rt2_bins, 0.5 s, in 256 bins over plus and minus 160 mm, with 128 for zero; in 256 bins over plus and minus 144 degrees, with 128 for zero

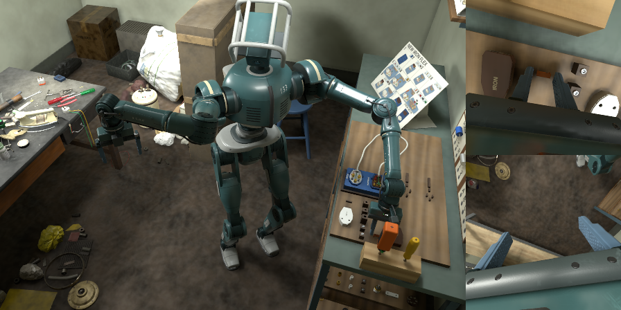R 164 -571 345, 0 0 -100, 0 100 0, 110. L 602 259 41, 19 -15 -97, -64 -77 0, 33. Base. Camera 1193 -546 1253, -68 25 -69, 35 94 0

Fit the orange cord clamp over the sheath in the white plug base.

0 128 128 128 128 128 128 0 128 128 127 128 128 128 254 128 128 128
